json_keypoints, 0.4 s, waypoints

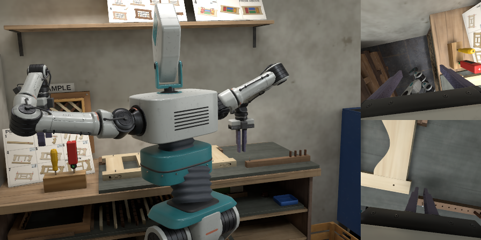R 186 -544 96, 1 -1 -100, -38 -92 0, 18. L 330 420 306, 0 0 -100, 88 -47 0, 128. Base. Camera -1072 835 620, 78 -60 -19, -62 -79 -4
{"right": {"points": [185.6, -542.8, 216.0, 193.6, -526.4, 95.9, 179.2, -561.1, 96.1]}, "left": {"points": [329.9, 419.8, 425.9, 395.4, 384.6, 306.2, 265.0, 454.6, 305.7]}, "base": [0.0, 0.0, 0.000]}

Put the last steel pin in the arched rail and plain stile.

{"right": {"points": [121.6, -534.9, 212.7, 129.2, -518.5, 92.6, 113.1, -552.5, 92.9]}, "left": {"points": [330.1, 419.6, 426.0, 395.6, 384.4, 306.2, 265.2, 454.4, 305.7]}}
